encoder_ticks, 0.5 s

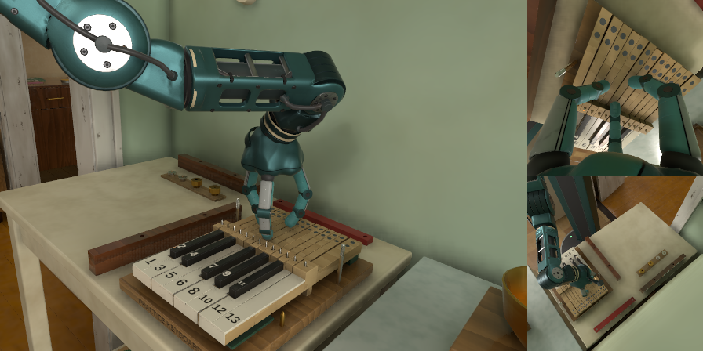R joints -28 43 46 37 -102 68, 493 295 71, 4 4 -100, 80 -60 1, 38, tips 0 -18 153, 28 16 153, -27 16 152. Torso joints 778. Base. Camera 513 -300 358, -6 94 -33, 99 8 6
1730,2538,2572,2473,882,2821,38,0,-18,153,28,16,153,-27,16,152,778,0,0,2048

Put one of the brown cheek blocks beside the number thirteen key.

1706,2599,2541,2434,789,2736,42,0,-29,153,25,15,153,-26,15,152,778,0,0,2048
